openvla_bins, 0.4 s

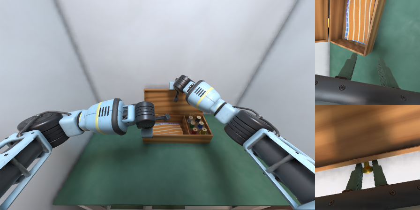R 128 -126 739, 1 -10 99, -100 0 1, 22. L -43 130 548, 0 47 88, -1 88 -47, 45. Base. Head 0 38. Camera 648, 0 -79 -62

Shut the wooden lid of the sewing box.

128 130 123 127 127 127 44 128 128 128 128 128 128 105 128 128 128 128 128
